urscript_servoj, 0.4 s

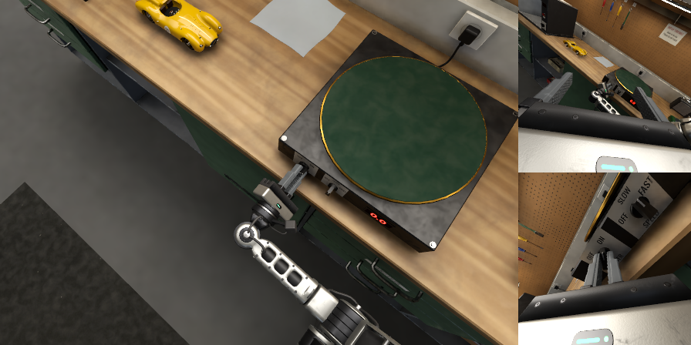R joints 24 1 2 69 -90 -87 -49, 480 -450 916, 0 -100 0, -72 0 -69, 11. L joints 81 59 -66 139 57 -30 -127, 388 19 1212, 49 -86 -14, -83 -51 21, 110. Torso joints 430. Camera 390 -212 1653, 22 -22 -95, -77 -63 -3
servoj([0.4264, 0.0177, 0.0420, 1.2006, -1.5680, -1.5248, -0.8639]) # right
rq_move(229) # right
servoj([1.4166, 1.0306, -1.1438, 2.4230, 0.9983, -0.5203, -2.2092]) # left
rq_move(0) # left
set_torso([0.430])

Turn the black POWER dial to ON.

servoj([0.4261, 0.0172, 0.0424, 1.2069, -1.5694, -1.5245, -0.8714]) # right
rq_move(255) # right
servoj([1.4158, 1.0325, -1.1434, 2.4246, 0.9979, -0.5194, -2.2089]) # left
